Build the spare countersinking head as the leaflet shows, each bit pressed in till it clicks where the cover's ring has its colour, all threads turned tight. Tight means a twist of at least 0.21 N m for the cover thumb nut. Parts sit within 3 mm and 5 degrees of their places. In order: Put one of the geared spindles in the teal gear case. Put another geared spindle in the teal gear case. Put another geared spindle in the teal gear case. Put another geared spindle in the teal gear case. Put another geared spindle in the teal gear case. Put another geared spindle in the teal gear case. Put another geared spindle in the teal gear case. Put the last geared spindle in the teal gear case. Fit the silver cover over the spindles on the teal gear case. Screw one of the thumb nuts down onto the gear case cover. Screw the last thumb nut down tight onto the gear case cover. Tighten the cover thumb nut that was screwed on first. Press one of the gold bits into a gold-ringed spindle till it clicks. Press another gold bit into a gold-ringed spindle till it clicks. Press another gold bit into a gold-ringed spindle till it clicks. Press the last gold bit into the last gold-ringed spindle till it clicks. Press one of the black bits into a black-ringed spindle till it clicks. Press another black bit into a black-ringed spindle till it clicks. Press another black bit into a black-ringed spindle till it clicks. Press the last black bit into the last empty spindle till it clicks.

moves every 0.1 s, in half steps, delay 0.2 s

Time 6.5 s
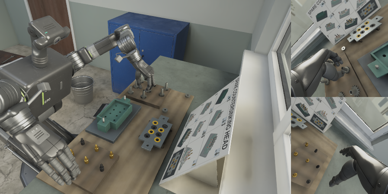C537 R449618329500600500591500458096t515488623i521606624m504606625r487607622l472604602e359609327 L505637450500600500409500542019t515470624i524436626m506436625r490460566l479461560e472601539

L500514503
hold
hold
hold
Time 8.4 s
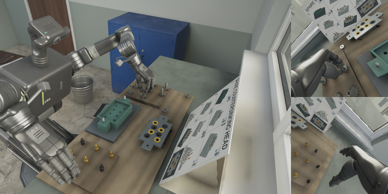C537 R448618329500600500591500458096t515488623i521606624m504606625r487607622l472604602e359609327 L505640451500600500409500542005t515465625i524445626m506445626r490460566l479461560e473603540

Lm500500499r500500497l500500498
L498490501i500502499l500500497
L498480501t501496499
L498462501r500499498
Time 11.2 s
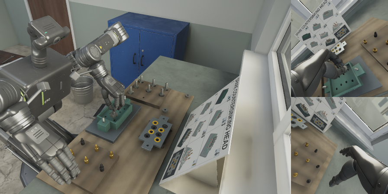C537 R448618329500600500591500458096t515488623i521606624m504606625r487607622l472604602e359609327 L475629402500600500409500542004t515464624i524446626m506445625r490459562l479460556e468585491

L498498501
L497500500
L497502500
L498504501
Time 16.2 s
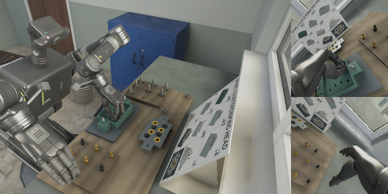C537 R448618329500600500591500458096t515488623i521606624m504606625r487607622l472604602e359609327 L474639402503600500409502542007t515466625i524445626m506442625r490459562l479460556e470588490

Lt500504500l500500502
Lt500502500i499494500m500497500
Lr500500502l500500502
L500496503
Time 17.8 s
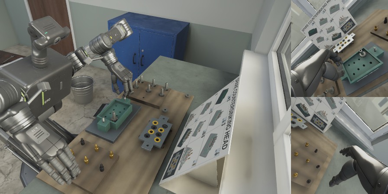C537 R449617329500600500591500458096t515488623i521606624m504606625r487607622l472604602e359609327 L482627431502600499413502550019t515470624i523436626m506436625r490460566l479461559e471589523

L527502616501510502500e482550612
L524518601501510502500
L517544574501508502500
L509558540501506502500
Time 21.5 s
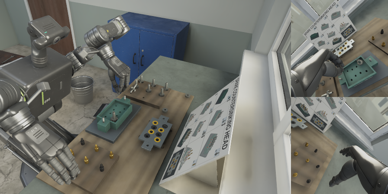C537 R448618329500600500591500458096t515488623i521606624m504606625r487607622l472604602e359609327 L477619413500600498411501545000t515459624i524449626m506448625r490460566l479461559e468582504

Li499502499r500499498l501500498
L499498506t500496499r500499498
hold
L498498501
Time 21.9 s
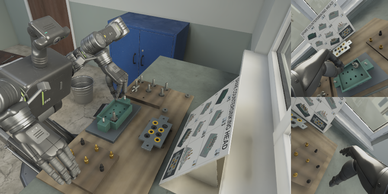C537 R448617329500600500591500458096t515488623i521606624m504606625r487607622l472604602e359609327 L477621412500600499410501544000t515460625i523452625m507449625r490459563l479460557e468582502

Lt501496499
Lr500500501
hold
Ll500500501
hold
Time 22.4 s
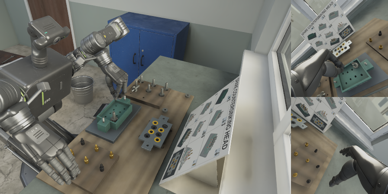C537 R448618329500600500591500458096t515488623i521606624m504606625r487607622l472604602e359609327 L477621412500600499410501544000t514460625i523452625m507450625r490459563l479460557e468582502

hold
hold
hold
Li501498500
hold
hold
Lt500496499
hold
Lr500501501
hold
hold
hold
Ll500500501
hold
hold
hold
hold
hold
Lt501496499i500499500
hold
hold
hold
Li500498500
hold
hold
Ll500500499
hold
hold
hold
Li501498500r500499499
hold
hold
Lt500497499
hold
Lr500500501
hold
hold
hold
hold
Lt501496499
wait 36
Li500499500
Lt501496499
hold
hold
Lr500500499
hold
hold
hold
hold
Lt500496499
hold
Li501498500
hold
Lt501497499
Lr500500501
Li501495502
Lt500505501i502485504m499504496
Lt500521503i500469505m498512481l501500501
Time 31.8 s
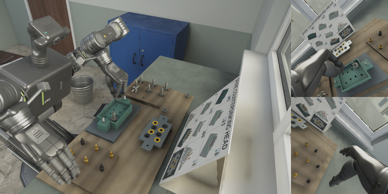C537 R448618329500600500591500458096t515488623i521606624m504606625r487607622l472604602e359609327 L477621412500600499410501544000t514460625i524452625m507450625r490459563l478461557e468582502

Lt498542501i495455500m498512464r500501501
Lt502537499i494462497m501503457r500500502l500500502
Lt501531496i491472494m501497472
Lt501518496r500500501
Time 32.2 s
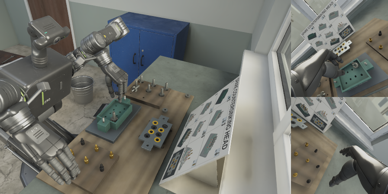C537 R448618329500600500591500458096t515488623i521606624m504606625r487607622l472604602e359609327 L477621412500600499410501544035t514488628i522414629m504463597r491460564l479461558e468582502

Lm500498497
Lm500498497
hold
L499498506t500497501i500510502
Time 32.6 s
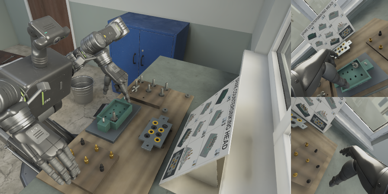C537 R448618329500600500591500458096t515488623i521606624m504606625r487607622l472604602e359609327 L477621412500600499410501544070t515511623i515395624m506458576r491460566l478461559e468582502

L503498515t500491501i500515502
L506498525499502498500t500489501i500517501
L509498533t500488500i500513500
L508498539500504500500t500489500i500512500
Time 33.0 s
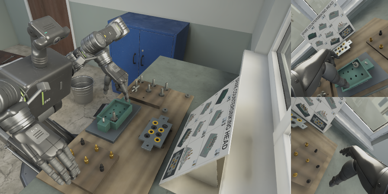C537 R448618329500600500591500458096t515488623i521606624m504606625r487607622l472604602e359609327 L477621414500600499410501544056t515504625i515409625m506457574r491460566l478461559e468582504

L511498546500504500500t500488500i500513500
L513498552499504498500t500487500i500512500
L514498557499504498500t500488500i500512500
L515498558500504497500t500489500i500511500e501510556
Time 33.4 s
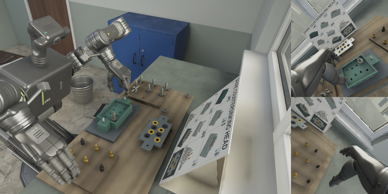C537 R448618329500600500591500458096t515488623i521606624m504606625r487607622l472604602e359609327 L480621422501600498411502546034t515490624i515424625m506457574r491460566l478461559e470585512

L515498558500504497500t500491500i500505500
L516496560500504497500t500491500i500505500
L515498558500504500500t500497500i500501500
L516498560500504500500i500506499m500500498r500500499l501500499
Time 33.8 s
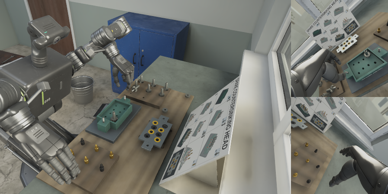C537 R448618329500600500591500458096t515488623i521606624m504606625r487607622l472604602e359609327 L483621433503600498413504549018t515478624i515433626m506457574r491460566l478461559e470587524

L515498558499506498500t500498500i500502500m501500500r499500500l501500500
L516498560t500495500
R498496504 L515500558499504498500m500500501r500500501e488522555
L516502555499504498500t500496499i500503499r500500499
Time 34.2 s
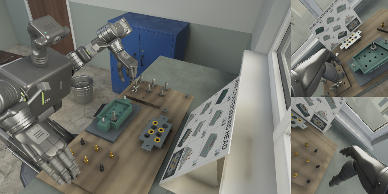C537 R448618329500600500591500458096t515488623i521606624m504606625r487607622l472604602e359609327 L486621444504600497414505552013t515474625i515436625m507457574r490460566l479461559e469592535

L514502554500506497500t500498500i499500500r500500501
L513504552i500499500
L512512543r500500501
L507520534500502500500
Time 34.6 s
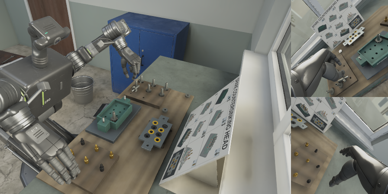C537 R448617329500600500591500458096t515488623i521606624m504606625r487607622l472604602e359609327 L489622454505600497416506554009t515471624i515436625m506457574r490460566l479461559e467597546

L506526523
L502530516
L500532510
L499534506
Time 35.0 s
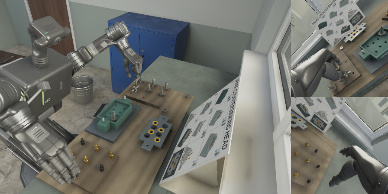C537 R448617329500600500591500458096t515488623i521606624m504606625r487607622l472604602e359609327 L491627459505600497417506555009t515471624i516436625m506457574r490460566l479461559e466602551

L501534504
L500534503e500510507
L498530501
L498524501
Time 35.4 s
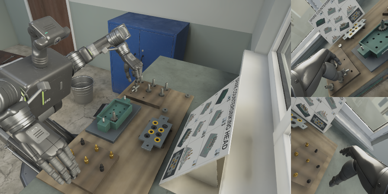C537 R448617329500600500591500458096t515488623i521606624m504606625r487607622l472604602e359609327 L491634460505600497417506555009t515471624i516436625m506457574r490460566l479461559e466605553

L498522501
L498520501
hold
hold
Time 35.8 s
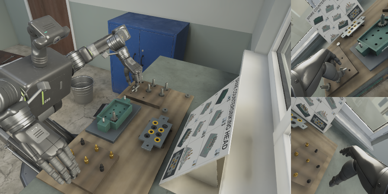C537 R448618329500600500591500458096t515488623i521606624m504606625r487607622l472604602e359609327 L491639460505600497417506555009t515471625i516436625m506457574r490460566l479461559e466607553

L498498501
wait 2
L500506503
L500518503
L500526503
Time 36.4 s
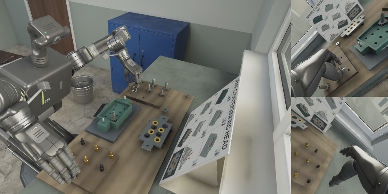C537 R448617329500600500591500458096t515488623i521606624m504606625r487607622l472604602e359609327 L491640460505600497417506555009t515471624i516436625m506457574r490460566l479461559e466607554

L498526501
L498520501
L498512501
hold
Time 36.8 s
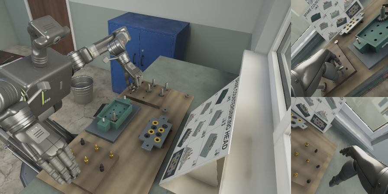C537 R448617329500600500591500458096t515488623i521606624m504606625r487607622l472604602e359609327 L491645460505600497417506555009t515471624i516436625m506457574r490460566l479461559e467610554

hold
hold
Lt500496500i500503500
Lt500495500i500505500
Lt500495500
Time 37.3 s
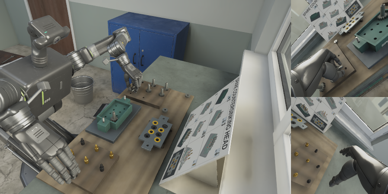C537 R448617329500600500591500458096t515488623i521606624m504606625r487607622l472604602e359609327 L491646460505600497417506555009t515470625i516436625m506457574r490460566l479461559e467610554

Lt500495500i501505500
Lt500495500i501505500
Lt500495500i501505500
Li500505500
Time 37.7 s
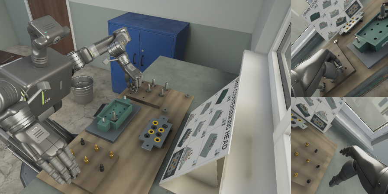C537 R448617329500600500591500458096t515488623i521606624m504606625r487607622l472604602e359609327 L491646460505600497417506555000t515464625i516442626m506457574r490460566l479461559e467610554

Lt500496498i500504498r500500499
Lt500494497i500506497m500500497r500500497l500500498
hold
Lt500492498i501507498m500500497r500500497l500500497
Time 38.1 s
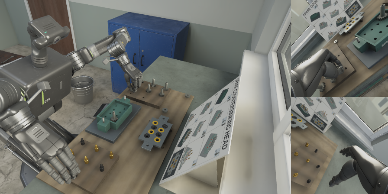C537 R448617329500600500591500458096t515488623i521606624m504606625r487607622l472604602e359609327 L491646460505600497417506555000t515463624i516444625m506457574r490460565l479461559e467610554

Lm500500497r500500497
Lm500500497r500500497l500500498
hold
L497496500t501493498i501508498m500500497r500499498l500499498
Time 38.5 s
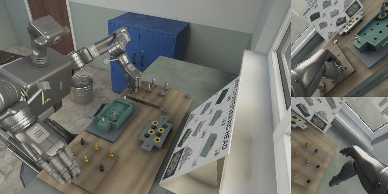C537 R448617329500600500591500458096t515488623i521606624m504606625r487607622l472604602e359609327 L491646460505600497417506555000t515462624i516444626m506456569r490460562l479460556e467610554

L495490494
L495488489
L495490486
L494492485
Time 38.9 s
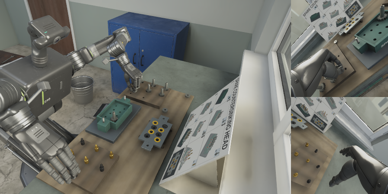C537 R448617329500600500591500458096t515488623i521606624m504606625r487607622l472604602e359609327 L490645459505600497417506555000t515462624i516444626m506456567r490459560l478460554e467609553

L494494485
L495494486
L496498488e503488490
hold
